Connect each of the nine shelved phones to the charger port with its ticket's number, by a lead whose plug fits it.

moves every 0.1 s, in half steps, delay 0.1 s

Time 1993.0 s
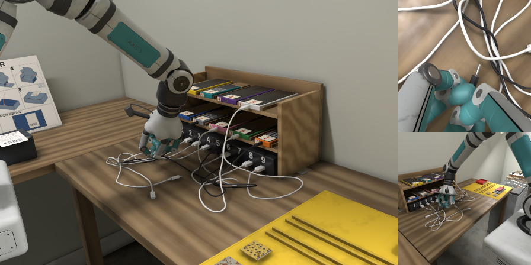C520 R461604498466592520583520551008t500496633i479507590m511514631r515502615l510492616e416485437

R475484495504500505500
R474492502504500505500i501499503r499494495
R472498505503500504500
R474498506503500504500
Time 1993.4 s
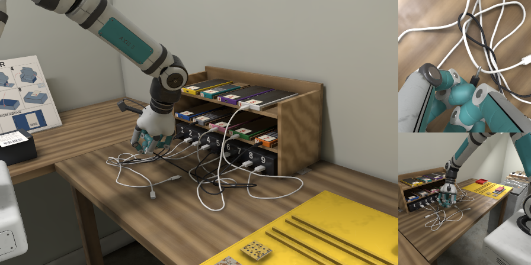C520 R456602498463590523583521552008t500496633i479507590m510514631r515502615l510492616e413483436

R479500504503500504500
R485500503503500504500
hold
hold
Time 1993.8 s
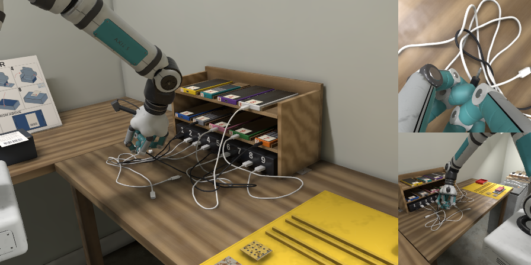C520 R451602500461589524582522552008t500496633i479507590m510514631r515502615l510492616e412483436

hold
Rm498497498
R501502498
R502504497
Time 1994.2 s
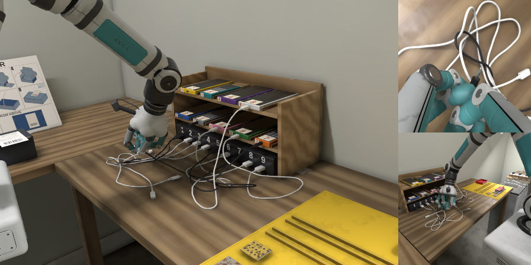C520 R451602500461589524582522552008t500496633i479507590m510514631r515502615l510492616e412483436

R502506497
R501506494
R501506494
R502504497
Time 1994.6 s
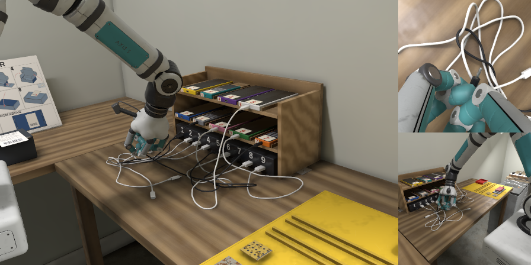C520 R452604499461589524582522552008t500496633i479507590m510514631r515502614l510492616e413484436

Rl502505495
hold
R499498497
hold
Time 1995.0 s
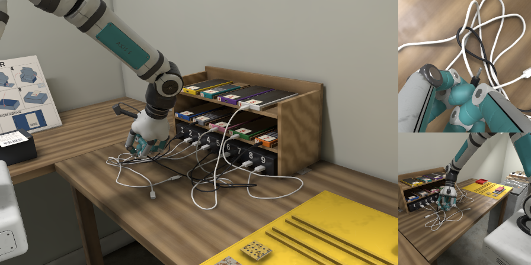C520 R452604499461589524582522552008t500496633i479507590m511514631r515502614l510492616e414484436

hold
Rt500504497i501500502m499498499r500498499l501502499
hold
Rt500504496
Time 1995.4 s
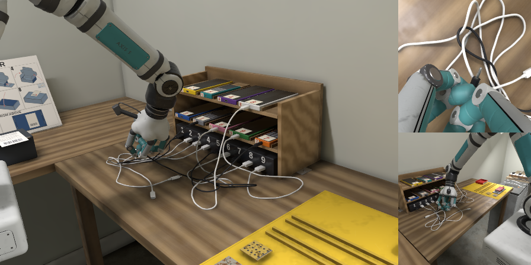C520 R452604499461589524582522552008t500496633i479507590m511514631r515503615l510492616e414484436

Rr500498499
hold
Rm499499499
hold
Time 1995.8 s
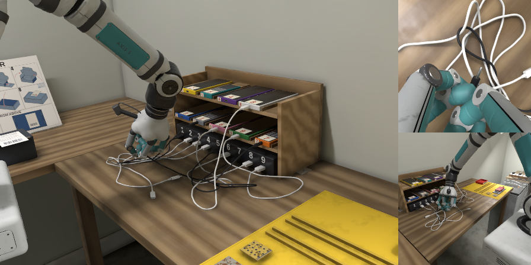C520 R452604499461589524582522552009t500496633i479507590m511514632r515503615l510492616e414484436

hold
hold
hold
hold
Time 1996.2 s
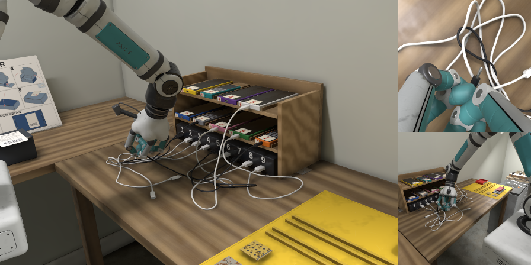C520 R452604499461589524582522552009t500496633i479507590m511514632r515503615l510492616e414484436

Rt500501500
Rt500499500
Rt500499500
Rt500499500
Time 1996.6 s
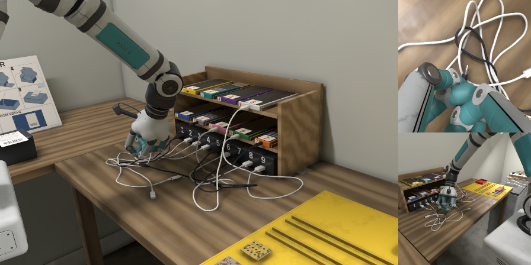C520 R452604499461589524582522552010t500494635i479507590m511514632r515503615l510492616e414484436

Rt500499500i500499502l501502499
hold
Rt500499500
Rl501502499
Rt500499500
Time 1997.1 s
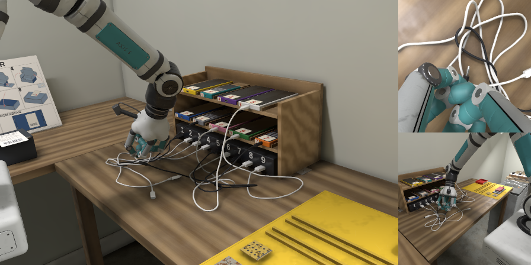C520 R452604499461589524582522552011t500492635i479507591m511514632r515503615l510491617e414484436

hold
Rt500499500
hold
R502498497503498499500t500489503i501500502r497486486l506513485
R514498492509492500500t500482503r496485484l506514483
R526496487518484501500t500482503l507513483
R533494486522480501500t500481503
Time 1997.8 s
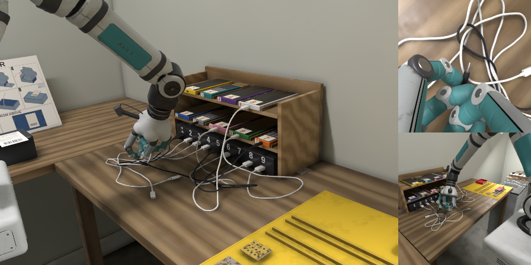C520 R454604498460588526580520557020t500479638i479507590m510514631r515502614l510493616e415484436

R531496485520482502500t500485502l507513483
R519496490511490501500
R505498496
hold
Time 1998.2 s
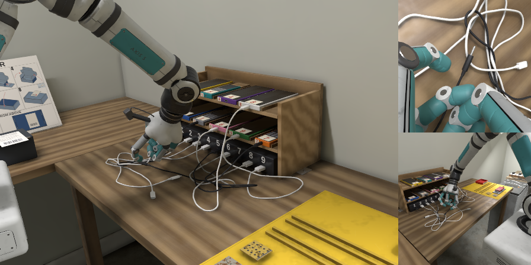C520 R459603496456584532573514567031t500462640i479507590m510514631r515502614l510493616e420486435

Rt500499500
Rt500492501m494492501
Rt500513499m494493501
Rt500524499m495494502
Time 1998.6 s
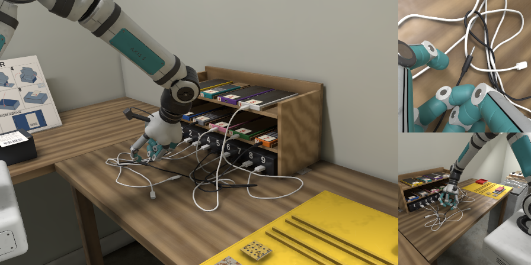C520 R459603497456584532573514567031t500458641i479507590m508511633r515502614l510493616e420486435

Rm499500504
Rt500511500m501502505
Rt500502502m502503506
Rt500499503m503504506
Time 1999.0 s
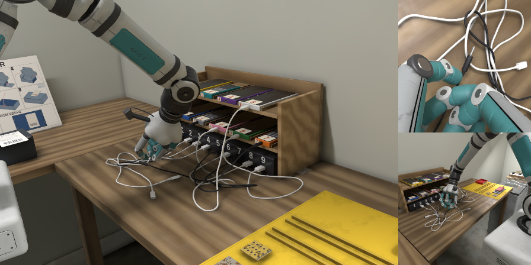C520 R459603497456584532573514567014t500482641i479507590m507510638r515502614l510493616e420486435

Rt500498503m503504506
Rt500498502m503504505
Rt500498502m503504504
Rt500498502
Rt500498502
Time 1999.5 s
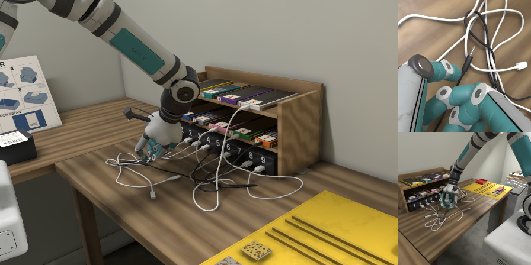C520 R459603497456584532573514567021t500479644i479507590m511515646r515502614l510493616e420486435

Rt500498501
R499498497502498501500
R498504499504496505500
R497512501507496508500
R495520502509494512500
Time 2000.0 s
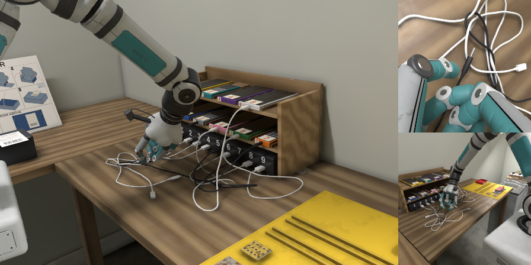C520 R459604497453582532572514568023t500477646i479507590m512516646r515502614l510493616e421487436

R493524501511492513500
R493520501507494508500
R496514500503498504500
R496510500
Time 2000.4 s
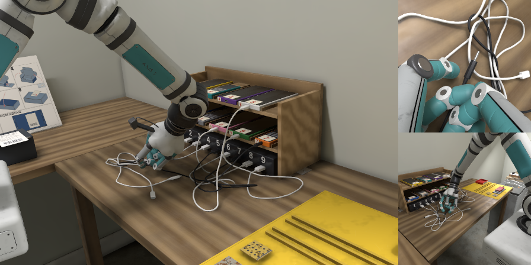C520 R458609498446577535567515572023t500477646i479507590m512516646r515502614l510493616e427492438

R498508499
hold
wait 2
Rt500502499r499495497l502504496
hold
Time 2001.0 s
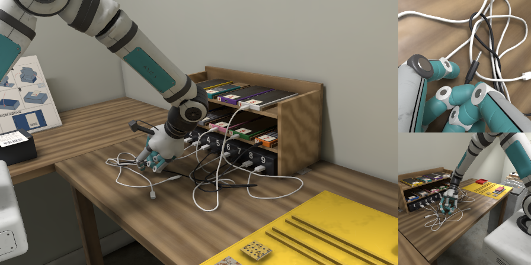C520 R457611498445576535568515572022t500478645i479507590m512516646r515502615l509492616e428493438

Rt500502499
Rt500501499l502504496
Rt500501499
Rt500501499
Rt500502501m499498500r499496496l502504496
hold
Rt500502501
Rt500502501m498498500
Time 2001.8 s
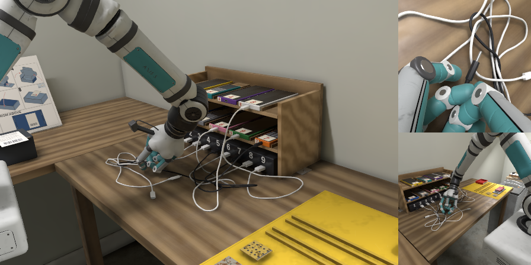C520 R457611498445576535568515572019t500481645i479507590m511515646r515503615l509492616e428493438

Rt500502501
Rt500502501m498498500
Rt500502501m499498500
Rt500502501m499498500
Rt500503501m499498500
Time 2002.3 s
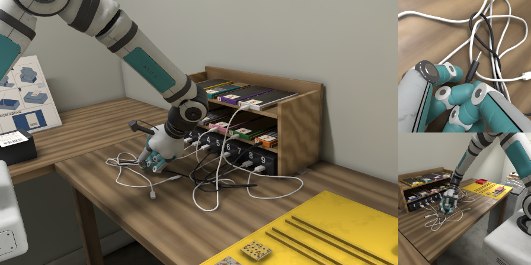C520 R457611498445576535568515572015t500484646i479507591m509513646r515503615l509492616e428493438

Rt500504500m499498500
Rt500506499m499498500
Rt500507497m498498500
Rt500508497
